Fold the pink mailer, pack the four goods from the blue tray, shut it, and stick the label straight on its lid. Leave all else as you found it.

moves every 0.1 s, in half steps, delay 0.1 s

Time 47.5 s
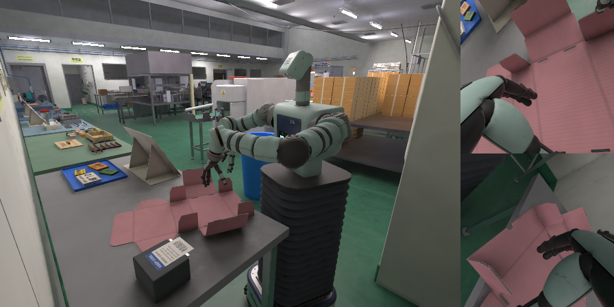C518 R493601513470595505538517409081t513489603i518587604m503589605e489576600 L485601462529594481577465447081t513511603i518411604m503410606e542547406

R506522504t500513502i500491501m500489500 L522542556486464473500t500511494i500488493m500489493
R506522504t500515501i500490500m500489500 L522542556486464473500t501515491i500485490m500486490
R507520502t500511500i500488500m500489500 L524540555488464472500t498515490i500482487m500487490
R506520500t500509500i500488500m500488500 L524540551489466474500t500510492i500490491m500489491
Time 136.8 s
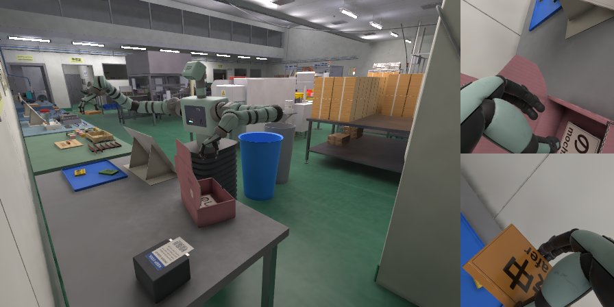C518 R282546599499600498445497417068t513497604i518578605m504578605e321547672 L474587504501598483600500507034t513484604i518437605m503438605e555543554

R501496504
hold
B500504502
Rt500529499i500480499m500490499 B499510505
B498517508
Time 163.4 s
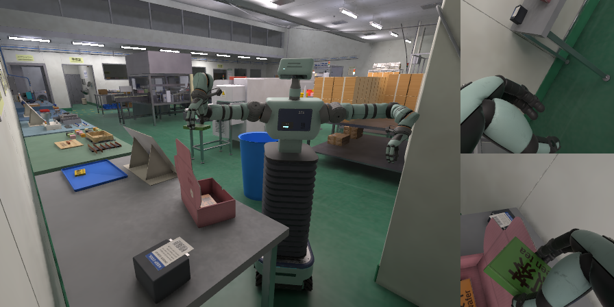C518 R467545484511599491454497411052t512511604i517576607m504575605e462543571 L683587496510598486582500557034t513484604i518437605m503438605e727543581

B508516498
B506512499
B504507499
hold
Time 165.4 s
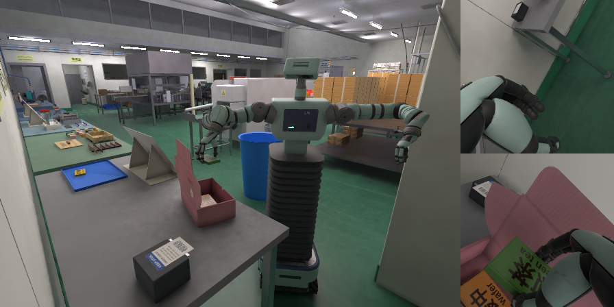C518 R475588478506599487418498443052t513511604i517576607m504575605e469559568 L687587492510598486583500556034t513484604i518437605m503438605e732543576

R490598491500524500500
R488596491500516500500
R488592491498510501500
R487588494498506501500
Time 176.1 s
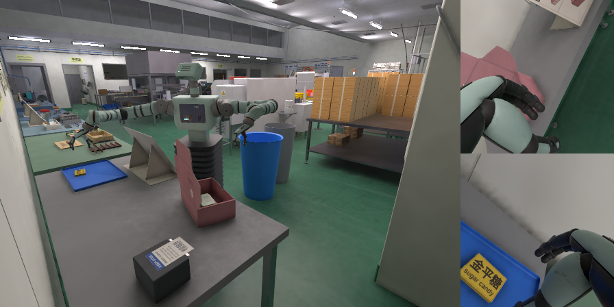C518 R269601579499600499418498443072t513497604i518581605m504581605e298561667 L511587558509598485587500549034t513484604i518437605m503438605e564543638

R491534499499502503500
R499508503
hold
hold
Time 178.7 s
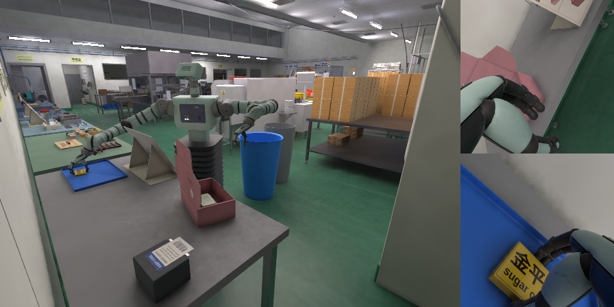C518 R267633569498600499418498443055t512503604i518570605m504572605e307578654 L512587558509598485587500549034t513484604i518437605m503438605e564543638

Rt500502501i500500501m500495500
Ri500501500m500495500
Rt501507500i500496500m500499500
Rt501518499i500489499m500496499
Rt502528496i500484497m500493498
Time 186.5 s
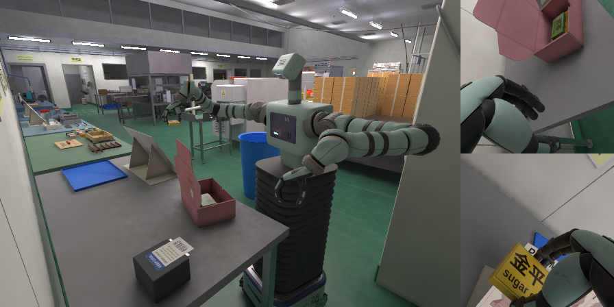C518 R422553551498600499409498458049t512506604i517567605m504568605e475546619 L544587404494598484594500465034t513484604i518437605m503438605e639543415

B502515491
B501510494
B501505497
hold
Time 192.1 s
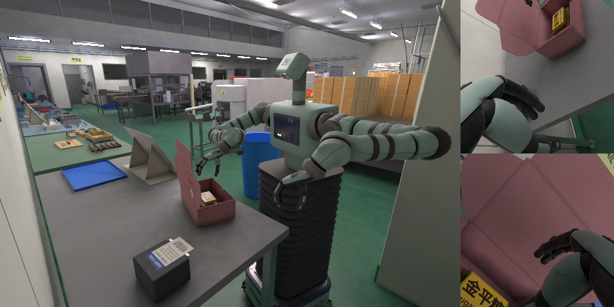C518 R474596478477596488414474456067t513500604i518579605m504579605e477575563 L543587399493598484593500463034t513484604i518437605m503438605e638543409

R495470504489500523500t500492500i500508500m500508500 L475494507510484518500t500509500i500491500m500491500
R489446504478500540500t500488498i500512498m500512499 L453492510520468531500t500514500i500486500m500486500
R487436505474500547500t500491498e491482510 L443492512522460537500t500513500i500487500m500487500
R487436505474500552500e489476510 L440492511523458541500m500492500
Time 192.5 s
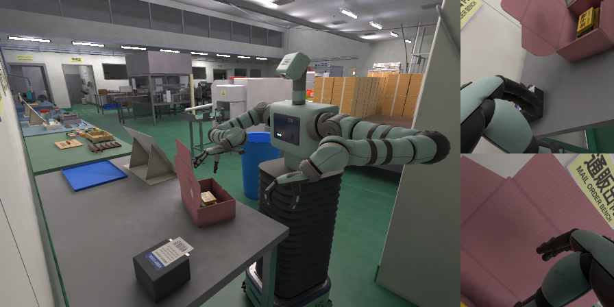C518 R471586478454585476424448461081t513489603i518590604m504589605e476573565 L534587401477597493596521483059t513496604i518424605m503425605e638547409

R484438503474500552500e488474508 L440494511523460541500i500497500e490550497
R481438500473500550500 L441496513521462541500e484594502
R472440493473498550500 L437494514522460543500e471644514
R462444484475500549500 L437492514524460543500e449678535
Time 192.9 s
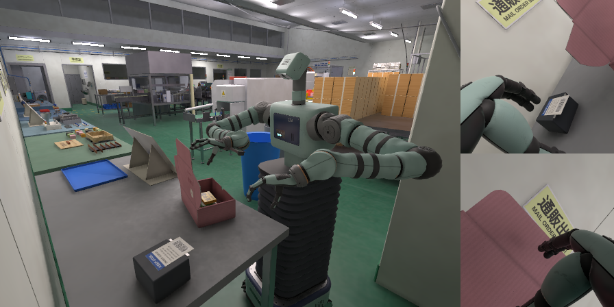C518 R464571476423551460455414476081t513488602i518591604m504591604e473566566 L517585403447585498583552522066t513500604i518421605m503422605e634566409

R451460475480500539500 L437492514524460543500e428684560
R444482473485498529500 L438494516523458541500
R450502479491500518500 L438494516523458541500
R463518486496500508500 L436496516521458541500
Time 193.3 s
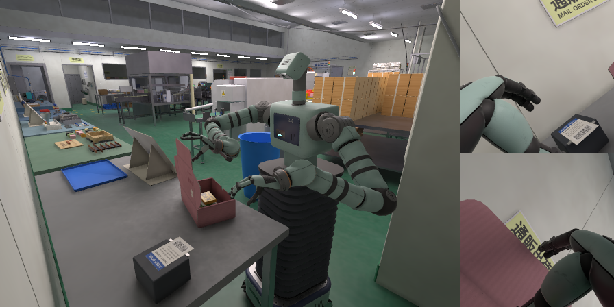C518 R453568470415531457472405485081t513488602i518591604m504591604e473561563 L502584406425566493552566554066t513500604i518421605m503422605e615603426

R489520498 L436496516521458541500
R512516511 L438496516523458541500
R527514516i500497501e504514505 L438496516523458541500e382538640
R535516520e504518505 L440496517522462537500e400512612
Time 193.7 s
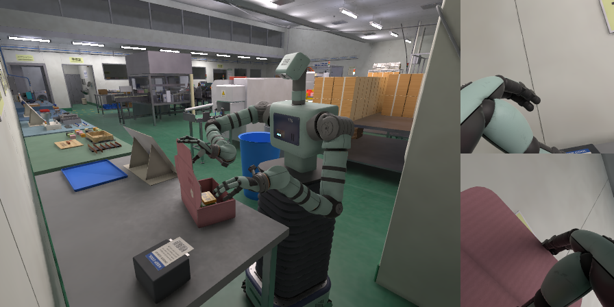C518 R455571471415530456474405486081t513488602i518597601m504592604e473564563 L490583408414546479517565574066t513500604i518421605m503422605e590619456

R540524522i500492503e505528509 L460498514512476523500e437500569
R542536523501500497500i500490504m500499501e510538509
R540550522i500486505m500496501e513544508
R534564518i499482507m499494502e517548507
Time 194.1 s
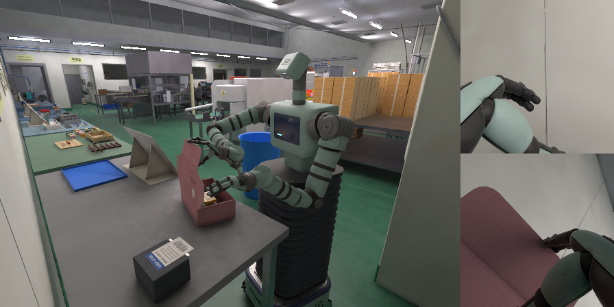C518 R465576477415529456474404486081t513488602i518600599m504595603e475570565 L485583410412539473502561579066t513500604i518421605m503422605e582619465

R522570513i499482506m499493502e518548504
R514568510i500487503m500499500e518542502
R506566504i500493500e518534498
R496558499502500495500i500499499e514522497
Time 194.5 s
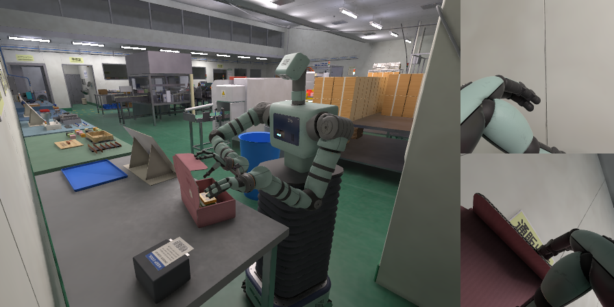C518 R467591478415530456473405486081t513488603i518583606m503590605e479580565 L484583409412539473503561579066t513500604i518421605m503422605e582619465

R493546498512500479500i500502498m500501500e504506501
R496532499519500464500i500502499e496494506
R497516499515500471500i500500499
R501500502i499500500
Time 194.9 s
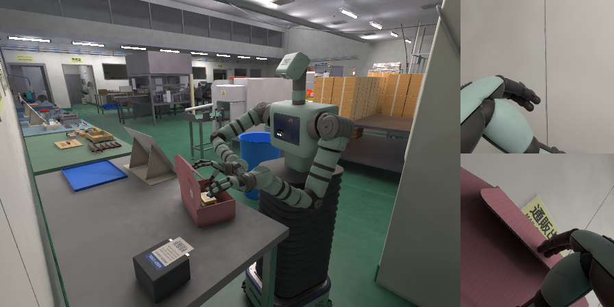C518 R467599478423549460456413477081t513488602i518588603m503594604e479580566 L485583409412539473502561579066t513500604i518421605m503422605e582619465

R511468507499500503500
R521436512495500510500i500501501m500497501
R510420509492500513500m500497500e487474500
R489416504492500513500m500499500e480460498
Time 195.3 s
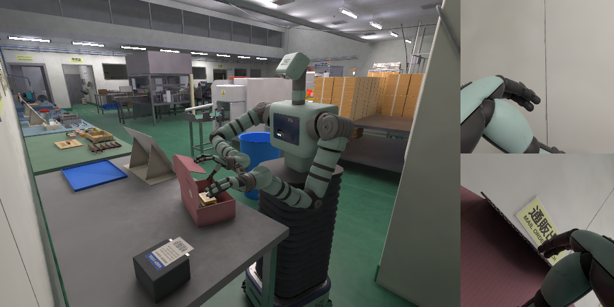C518 R469588479420544458462410480081t513488602i518590604m503591605e478577567 L485583409412539473502561579066t513500604i518421605m503422605e582619465

R480418509493502511500i501500500e478456510
R479426524494502506500i500501500m500501500
R481452555483504495500
R487484583471506485500e503522573
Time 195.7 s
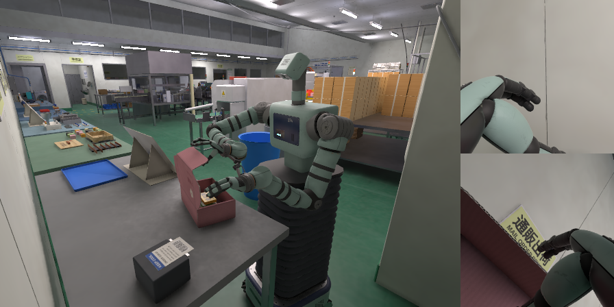C518 R464574485419539456463408487081t513488602i518591604m503591605e474571574 L484583409412539473503561579066t513500604i518421605m503422605e582619465

R489504600465508479500e514536586
R488512604462510475500e525544593
R480516598462512475500e535550594
R465516587467510478500e543548591
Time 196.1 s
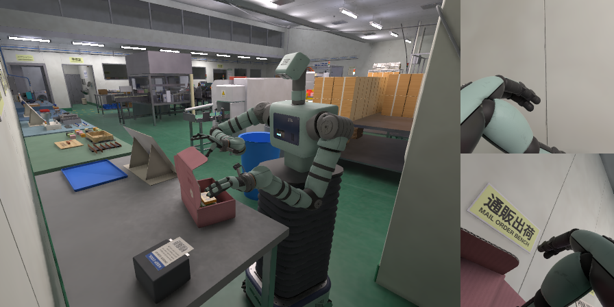C518 R461576507423540450447417515081t513488602i518590604m503591605e479579594 L485583409412539473503561579066t513500604i518421605m503422605e582619465

R438516564472508482500e540534577
R414516543476508485500e531520553
R404516534479506488500e524514538
R403516532479506488500e520512527 L502498499
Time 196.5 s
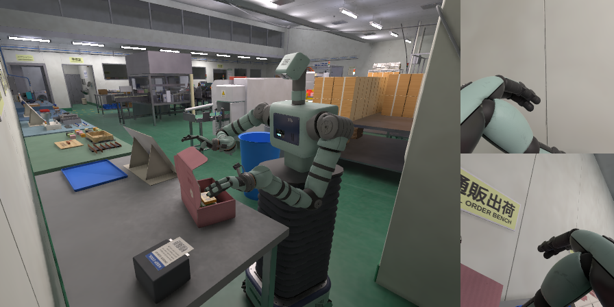C518 R443580518426540446438428532081t513488602i518590604m503591605e486584608 L485583409412539473503561579066t513500604i518421605m503422605e582619465

R403514532480506486500e519516517
R411512531481506488500e518520509
R448508521e513516500
R484502508497502499500e506508498
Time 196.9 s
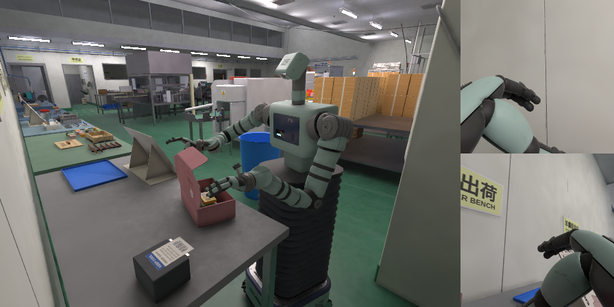C518 R425583524427539444434438543081t513488602i518590604m503591605e489587610 L484583409412539473503561579066t513500604i518421605m503422605e582619465

hold
hold
hold
hold
hold
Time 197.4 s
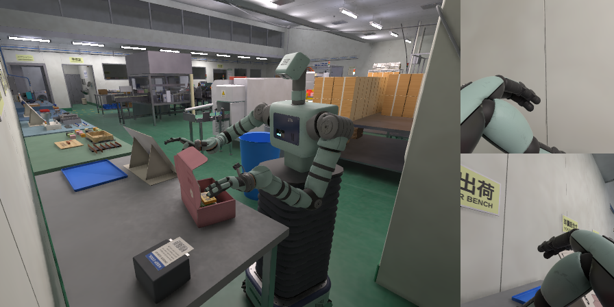C518 R425583524427539444434438543081t513488602i518590604m503591605e490588610 L484583409412539473503561579066t513500604i518421605m503422605e582619465

R503496497
hold
hold
hold
R490496482t500505502i500494502m500495501 L480496498e483494487
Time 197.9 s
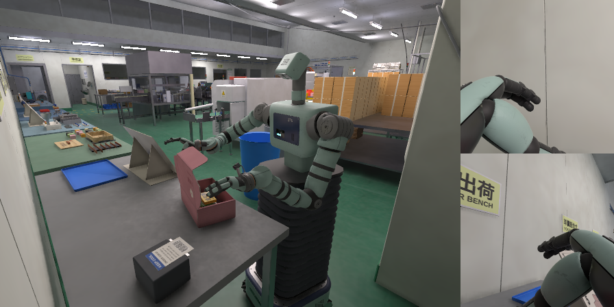C518 R425583524427539444434438543081t513488602i518590604m503591605e490588610 L484583409412539473502561579066t513500604i518421605m503422605e582619465

R478496463t500511502i500488502m500489501 L459496498e470486475
R474496456t500511502m500489501 L450496497e468484471
R476494457t500505501i500498500m500496500 L453496500e469482473
R491494463t500512502i500494501m500495500 L467496508e479486478
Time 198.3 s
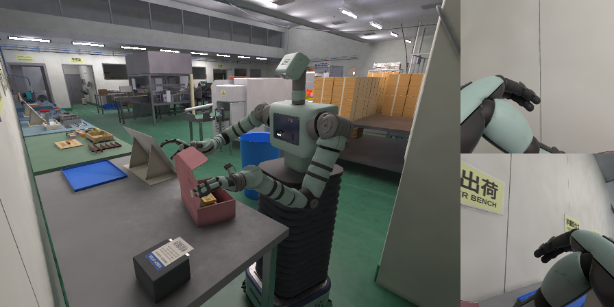C518 R418583514427539444434438543070t513498605i518580606m503581605e486588601 L473583409412539472502561579066t513500604i518421605m503422605e575616459

R506494470t500501500i500501500m500500499 L479496518e488492485
R516496479t500510501i500494501m500496500 L491496522e495496491
R519496487t501517499i500489500m500494500 L501496521e501500496
R524496496t500496499i500502499m500499500 L514496521e513502493
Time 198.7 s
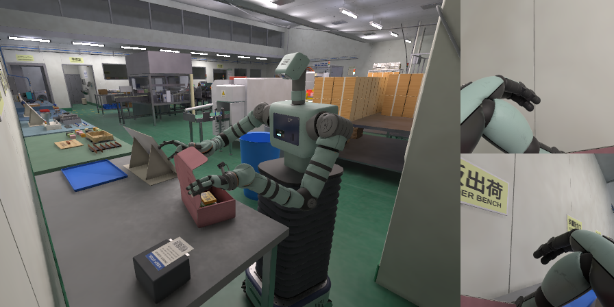C518 R421583510427539444434438543049t513512606i518571607m504576605e485590596 L471583414412539472502561579066t513500604i518421605m503422605e574615458

R531498504t500496499i500503499m500499500 L523498522e523506488
R541498507t500488499i500507499m500503500 L529498528e526506489
R547498502t501489499 L530498536e526508491
R553498494t504487499 L524498544t504505500e523504492
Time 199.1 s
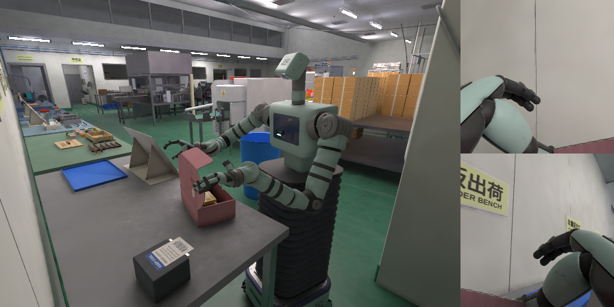C518 R430582511427539444434438543058t508507605i518578606m504578605e488592598 L477583420412539472503562579059t507493604i518421605m503422605e581616455

R557500482t506486498 L519498553t507508500e514502493
R554498472t506489498 L510498558t507509500e506500494
R548498468497500499500t505493498 L502498559t506508499e497496492
R539498465499492498500 L491496552502508499500t505506499e493494492
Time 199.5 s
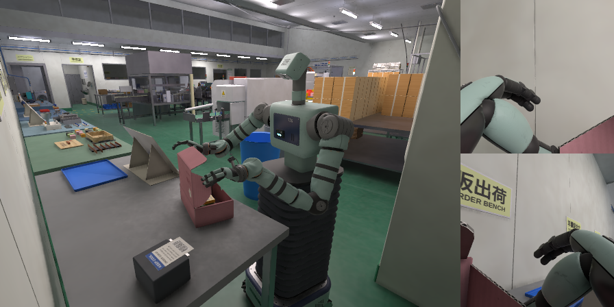C518 R440583506427539443434439543070t513496604i518578606m504578605e491598593 L479583431412539473503561579067t513501605i518421605m503422605e583616453

R527498467502482499500 L485496541501520497500e497494484
R512496474500464500500t502499500 L485496524500536500500t503502500e515484448
R502496480499448503500 L485496512499552503500t502501500
R497494484498442507500t503500501 L487496505495558504500t502500500
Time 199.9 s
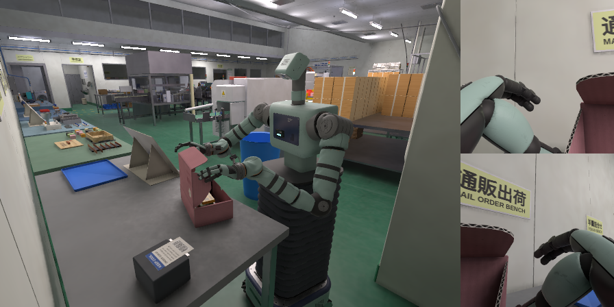C518 R443583499447538424425437520069t513497604i518578606m504578605e487590599 L475583438408539501527562573068t514502604i518421605m503422605e586613442

R495494487496440508500 L487496500494560508500t501500500
R493494487495438510500t503501500e496468544 L487494500494560508500
R493494487496440512500t502502500e517510524 L488494502493560509500t501500500
R498494488500440511500e530544500 L489494504492560507500
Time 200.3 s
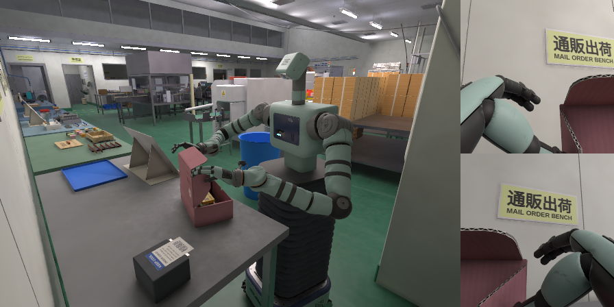C518 R443582495479534408427432492069t514497604i518578606m504578605e486583609 L472582439413535535549568555067t513501604i518421605m503422605e592600423

R500496487504440511500t501503501e537572468 L489494506491560505500t501500500
R499500490504440511500e532572440 L489494506489560504500
R499500490504442511500e507540430 L490494508489560504500
R504494486502442512500t499502500e478498431 L488494508489560504500t501500500
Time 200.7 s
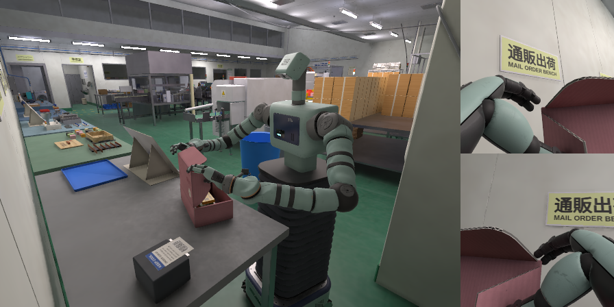C518 R443582492518537409445427459067t515499605i518578606m504578605e491595599 L470582442436536568565573523067t513501604i518421605m503422605e585585413

R503494484501446510500 L488494508489556504500
R503494490500466506500 L494494506492534501500t500499500
R504494499501488502500t498501500 L501494504497512499500
Rt498501500 L506494504
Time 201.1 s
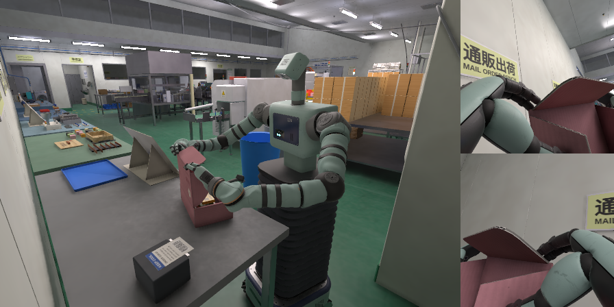C518 R444582491540540417461426446066t514500604i518578606m504578605e485591590 L469582443455539580567574501067t513501604i518421605m503422605e575578412

Rt498501500 Lt499499500
hold
Rt499502500 Lt501498500
hold
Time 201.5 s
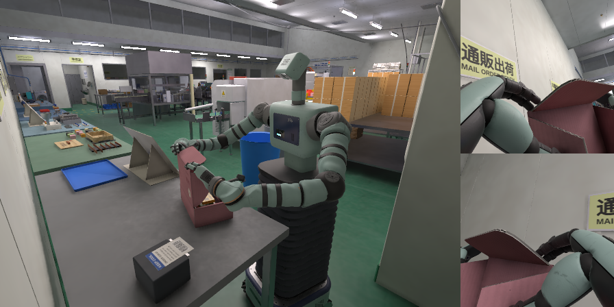C518 R444581491540540417461426446066t513500604i518578606m504578605e485591591 L469581443455539580567574501067t512501604i518421605m503422605e575578412

L501498502
hold
hold
Rt500502501
Re489482506
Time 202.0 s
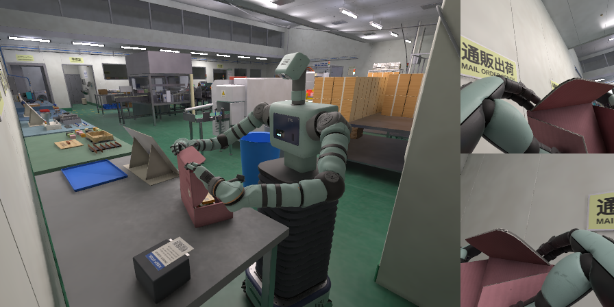C518 R444581491540540417461426446066t512500604i518578606m504578605e485591591 L469582443455539580567574501066t512500604i518421605m503422605e575578412

Re479464518
Re475456519 L501496504t501498501
Rt500501500e476454515
Re476454511
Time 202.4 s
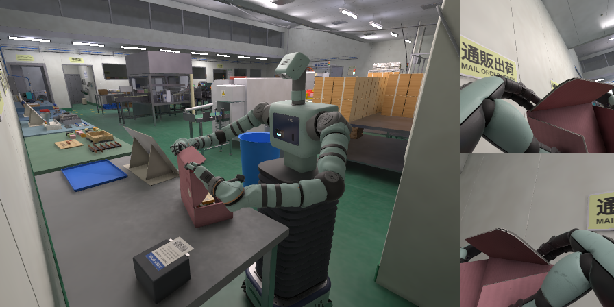C518 R444581491540540417461426446065t513501605i518578606m504578605e480581595 L469581443455539580567574501066t512500605i518421605m503422605e575577412

Re477454506
R503498501e482462504 L501498502t502498500
R504502505498502501500e495484504 L497502503501502502500t502499500
R503504508498504501500 L494506506499504503500
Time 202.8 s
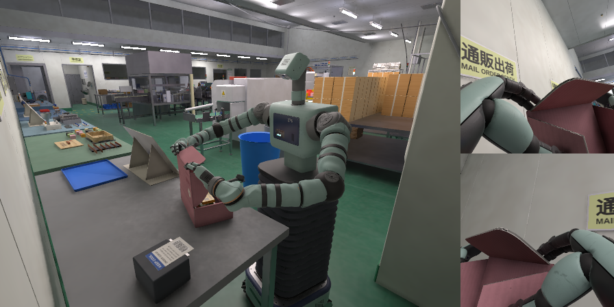C518 R444582491539539417461425446065t513501605i518578606m504578605e477574598 L468582443456539581567575500065t514499605i518421605m503422605e574578412

R503506509500506500500 L493506509498504501500
R508506510498504505500t500499500 L497506510497504503500
R517506511494502513500 L510506511494502513500t498500500
R526506512490500520500 L524506513491500522500
